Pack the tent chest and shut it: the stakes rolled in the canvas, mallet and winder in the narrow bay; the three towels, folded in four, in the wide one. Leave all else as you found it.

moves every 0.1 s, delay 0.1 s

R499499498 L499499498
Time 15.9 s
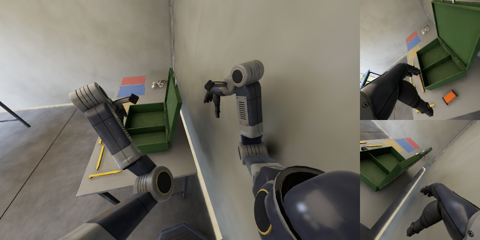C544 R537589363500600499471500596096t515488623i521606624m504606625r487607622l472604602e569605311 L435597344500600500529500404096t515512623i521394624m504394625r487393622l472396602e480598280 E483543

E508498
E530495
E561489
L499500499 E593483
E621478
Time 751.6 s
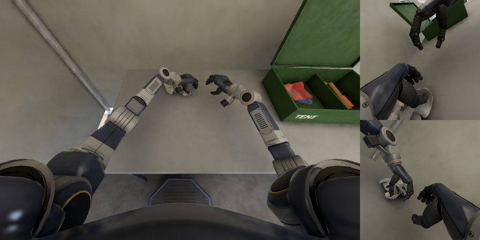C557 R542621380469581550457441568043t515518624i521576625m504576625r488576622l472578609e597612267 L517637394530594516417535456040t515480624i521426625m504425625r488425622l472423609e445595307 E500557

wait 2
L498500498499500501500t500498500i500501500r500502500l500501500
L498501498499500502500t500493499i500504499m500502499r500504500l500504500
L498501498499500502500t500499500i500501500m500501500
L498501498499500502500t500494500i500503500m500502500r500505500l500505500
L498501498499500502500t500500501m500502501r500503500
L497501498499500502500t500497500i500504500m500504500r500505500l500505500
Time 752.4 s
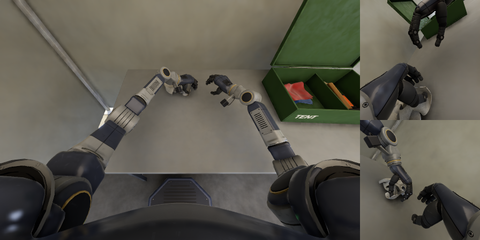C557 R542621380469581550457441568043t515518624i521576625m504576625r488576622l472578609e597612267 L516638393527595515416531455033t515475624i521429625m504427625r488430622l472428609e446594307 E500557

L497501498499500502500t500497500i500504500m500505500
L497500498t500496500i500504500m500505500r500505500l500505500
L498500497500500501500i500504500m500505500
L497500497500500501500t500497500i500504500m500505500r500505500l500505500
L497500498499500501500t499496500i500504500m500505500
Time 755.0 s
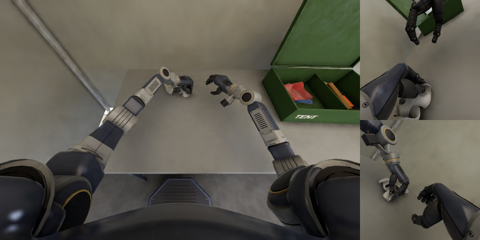C557 R542621380469581550457441568043t515518624i521576625m504576625r488576622l472578609e597612267 L513640392523597512415526455000t516459625i525450626m504451626r488453622l472451609e444595307 E500557

R504499493 L495488497501496498500
R505499491 L492483496502494497500
R506499490 L491480495503494496500e480506493
R506499488 L491479494503493495500
R506500487 L491478494503493495500
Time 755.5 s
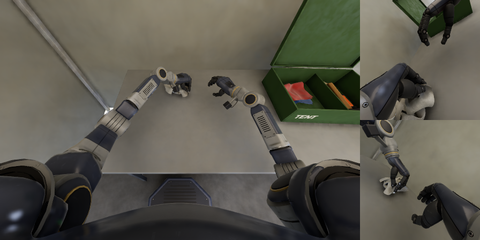C557 R546621376469581550457441568043t515518624i521576625m504576625r488576622l472578609e597614262 L510631390527594519422533447000t516459625i525450626m504451626r488453622l472451609e434599303 E500557

R506500487 L490479493502493496500
R505499487 L490479493503493496500
R504500487 L490481491503493496500
R503500486 L490482490503494496500
R503500484 L490482489503494496500
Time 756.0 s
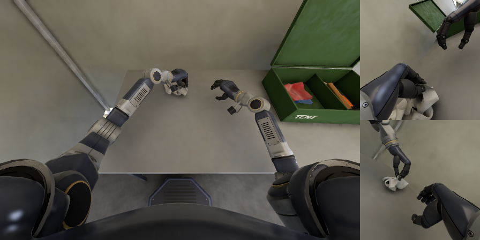C557 R548621369469581550457441568043t515518624i521576625m504576625r488576622l472578609e596617255 L505620387531591528432542440000t516459625i525450626m504451626r488453622l472451609e426604297 E500557

R503500484e500503487 L490481488503494496500
R503500483 L489481488503494497500e489508489
R503501483 L489482487504493497500e490508488
R502501483 L489483486504493497500
R502500482 L490483485503494497500
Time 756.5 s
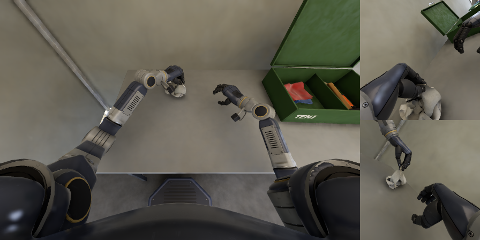C557 R550622361469581550457441568043t515518624i521576625m504576625r488576622l472578609e594620246 L499610381533587538443550435000t516459625i525450626m504451626r488453622l472451609e421609290 E500557

R501501482 L490483486503494497500
R501501483 L490484486503494497500
R500501483 L490484486503495497500
R500500483 L490484485504495498500
R500501482500499500500 L490484484504494498500
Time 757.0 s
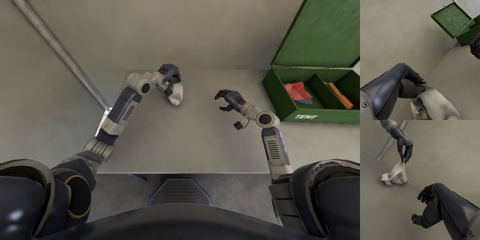C557 R551622351469580550457441568043t515518624i521576625m504576625r488576622l472578609e588623237 L494601374533582547453557433000t516459625i525450626m504451626r488453622l472451609e420615283 E500557

R500501481501498501500 L491483483503494498500
R500501480502497502500e489503482 L491483483503494498500
R500500481503496501500e496498482 L491484483504494498500
R498498485504496501500e530479482 L492486485503495498500
R499500487502498502500e559458483 L494490488502497499500
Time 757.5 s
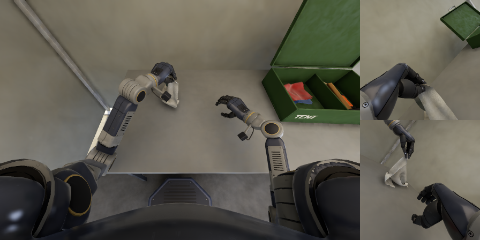C557 R551622343465577552455437563043t515518624i521576625m504576625r488576622l472578609e583625229 L490594366530578555462563432000t516459625i525450626m504451626r488453622l472451609e422619277 E500557

R502504488500499502500e548462487 L496492490502498499500
R501502489501498502500e525475491 L496491490502497499500
R499500487503497502500e523473492 L493489488502496499500
R499501484503496502500e528466492 L492487485503496499500
R500501483503496502500e524467494 L492487484503495499500
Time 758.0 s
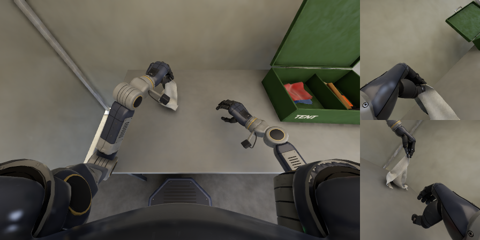C557 R551623335459574553455433559043t515518624i521576625m504576625r488576622l472578609e608602221 L486587360528574561468567433000t516459625i525450626m504451626r488453622l472451609e424622273 E500557

R501501486503497502500e518473497 L494488486502496499500
R501501489502498502500e512480499 L495491489502497499500
R500500492502498502500e508486500 L496494492
Re504493501
L499499498500499500500
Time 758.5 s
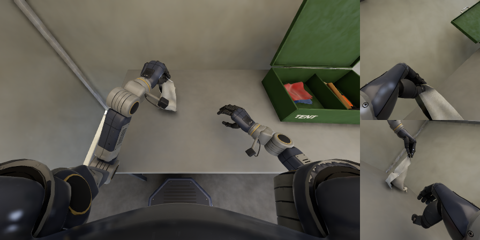C557 R551624331455571554455429554043t515518624i521576625m504576625r488576622l472578609e614593219 L484583355526572564472569433000t516459625i525450626m504451626r488453622l472451609e425624271 E500557

hold
hold
hold
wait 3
R500498499 L499498499
R500494499e501494501 L499494499e499494500
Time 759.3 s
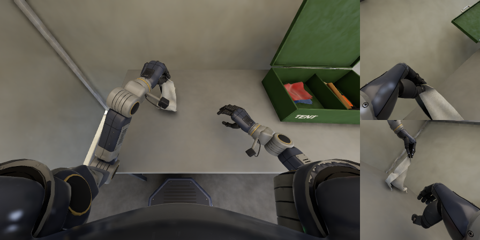C557 R551624331455571554455429554043t515518624i521576625m504576625r488576622l472578609e614593219 L484583355526572564473569433000t516459625i525450626m504451626r488453622l472451609e425624271 E500557

R499488499e500488501 L499488499e499488499
R499483499e500483501 L499483499e500483498
R499480499e500480501 L499479499e500480499
R499476499e501477501 L499475499e499477502
R499471499e502475501 L500472499e498475506
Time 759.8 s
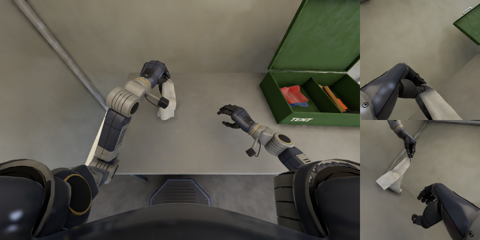C557 R551623331455571554455429554043t515518624i521576625m504576625r488576622l472578609e614592220 L484583355526572564473569433000t516459625i525450626m504451626r488453622l472451609e425623271 E500557

R500474499e502476501 L500474499e499477504
R500477499e501478501 L499476499e499478502
R499478499e500479501 L499478498e499479500
R499479499e499480500 L499480498e500480498
R499479499e500480500 L500480499e500480498
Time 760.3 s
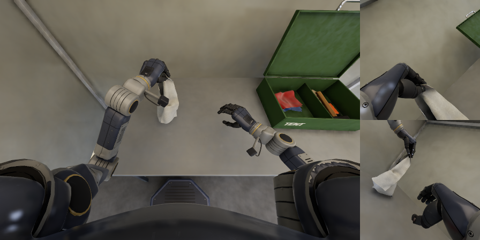C557 R551622331455571554454429554043t515518624i521576625m504576625r488576622l472578609e615592220 L484581355526572564473569433000t516459625i525450626m504451626r488453622l472451609e424624273 E500557

R500478499e500479501 L499478499e500479500
R499478499e500479501 L499477499e500479501
R499478499e500479501 L499477499e500479501
R499478499e500479501 L500478499e500479500
R500478499e500479501 L500479499e500479499
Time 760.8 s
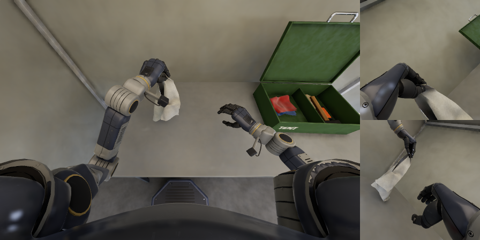C557 R551622331455571554455429554043t515518624i521576625m504576625r488576622l472578609e615592219 L484581355526572564473569433000t516459625i525450626m504451626r488453622l472451609e424624273 E500557

R500479499e500480501 L499479498e500479498
R499478499e500479501 L499478498e499479499
R499478499e500479501 L499478499e500479500
R499478499e500479501 L499478499e500479500
R499478499e500479501 L499478499e500479500
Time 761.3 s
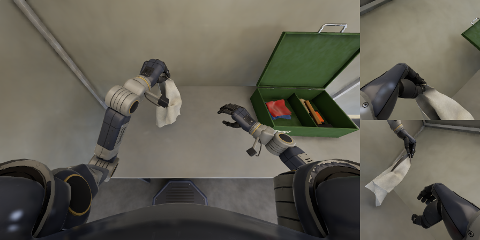C557 R551622331455571554455429554043t515518624i521576625m504576625r488576622l472578609e615591219 L484581355526572564473569433000t516459625i525450626m504451626r488453622l472451609e424623273 E500557

R499478499e500479501 L499478499e500479499
R499481498e499481500 L499481499e501481496
R500486498e498485500 L499486498e501484493
R500492499e499491501 L499492498e500490495
R499496499e500497501 L499496499
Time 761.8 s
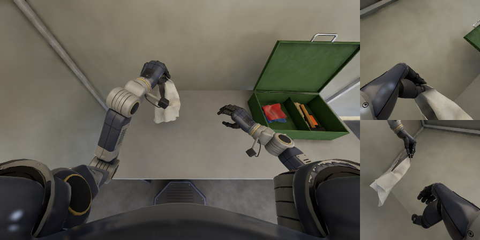C557 R551624331455571554455429554043t515518624i521576625m504576625r488576622l472578609e614593219 L484583355525572564473569433000t516459625i525450626m504451626r488453622l472451609e425624270 E500557

hold
hold
hold
hold
hold
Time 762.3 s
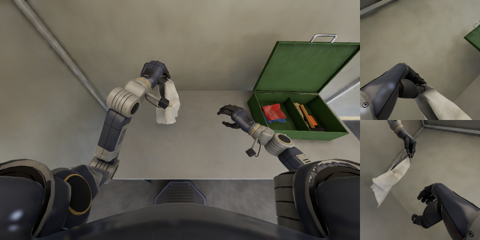C557 R551624331455571554455429554043t515518624i521576625m504576625r488576622l472578609e614592219 L484583355526572564473569433000t516459625i525450626m504451626r488453622l472451609e425624271 E500557

hold
hold
hold
hold
hold
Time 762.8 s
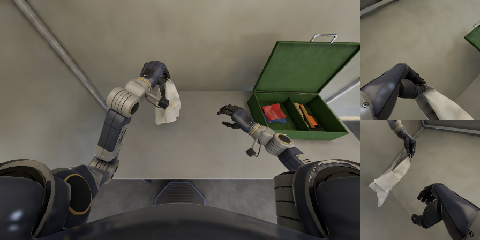C557 R551624331455571554455429554043t515518624i521576625m504576625r488576622l472578609e614592219 L484583355526572564473569433000t516459625i525450626m504451626r488453622l472451609e425624271 E500557

hold
hold
hold
hold
hold
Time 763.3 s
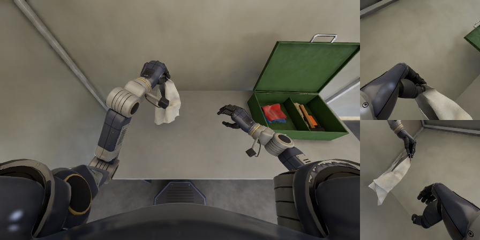C557 R551624331455571554455429554043t515518624i521576625m504576625r488576622l472578609e614592219 L484583355526572564473569433000t516459625i525450626m504451626r488453622l472451609e425624271 E500557

hold
hold
hold
hold
hold
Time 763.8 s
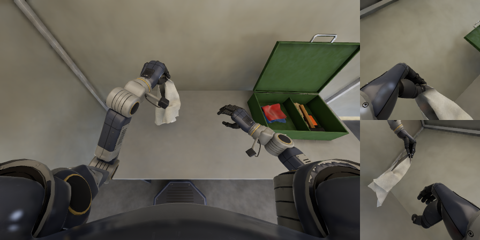C557 R551624331455571554455429554043t515518624i521576625m504576625r488576622l472578609e614592219 L484583355526572564473569433000t516459625i525450626m504451626r488453622l472451609e425624271 E500557

hold
hold
hold
hold
hold
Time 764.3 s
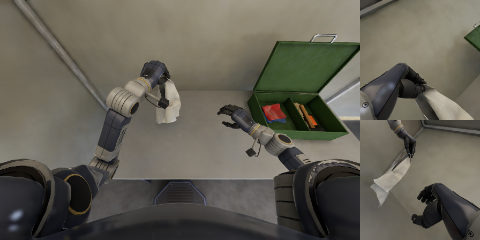C557 R551624331455571554455429554043t515518624i521576625m504576625r488576622l472578609e614592219 L484583355526572564473569433000t516459625i525450626m504451626r488453622l472451609e425624271 E500557

hold
hold
hold
hold
hold
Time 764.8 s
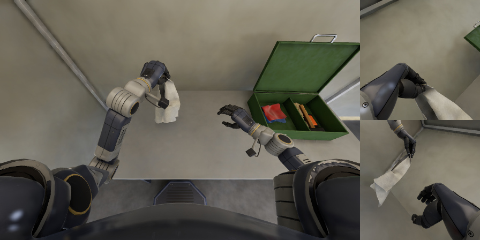C557 R551624331455571554455429554043t515518624i521576625m504576625r488576622l472578609e614592219 L484583355526572564473569433000t516459625i525450626m504451626r488453622l472451609e425624271 E500557

hold
hold
hold
hold
hold
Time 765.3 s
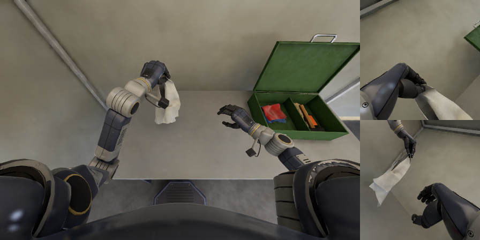C557 R551624331455571554455429554043t515518624i521576625m504576625r488576622l472578609e614592219 L484583355526572564473569433000t516459625i525450626m504451626r488453622l472451609e425624271 E500557

hold
hold
hold
hold
hold
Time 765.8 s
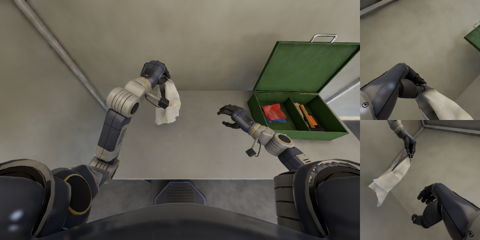C557 R551624331455571554455429554043t515518624i521576625m504576625r488576622l472578609e614592219 L484583355526572564473569433000t516459625i525450626m504451626r488453622l472451609e425624271 E500557

hold
hold
hold
hold
L499499498500502500500
L499499498500504500500
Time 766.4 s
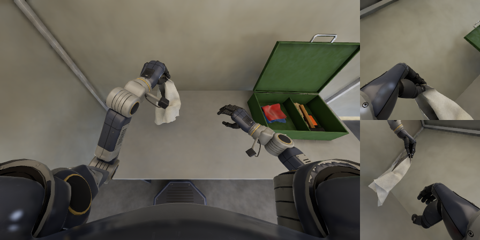C557 R551624331455571554455429554043t515518624i521576625m504576625r488576622l472578609e614592219 L484583355526572564473569433000t516459625i525450626m504451626r488453622l472451609e425624271 E500557

L499499497500505500500
L499500497500506500500
L499500497499508500500
L499499497499508500500
L499499496500508500500
